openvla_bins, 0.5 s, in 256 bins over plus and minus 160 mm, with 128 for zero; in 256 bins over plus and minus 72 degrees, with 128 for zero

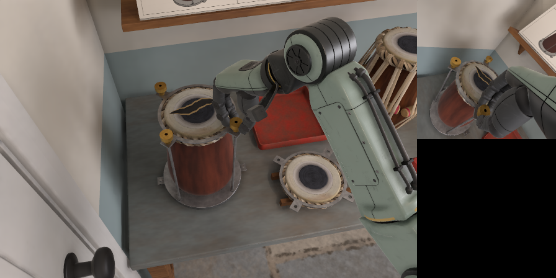R 56 -36 659, 4 61 79, -65 -58 48, 17, tips 19 37 148, 31 73 150, 8 74 150, -13 49 71. Base. Camera 795, -3 -61 -79

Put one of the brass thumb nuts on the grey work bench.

128 120 117 128 118 116 5 128 130 126 127 127 127 127 126 127 128 129 126 128 128 128
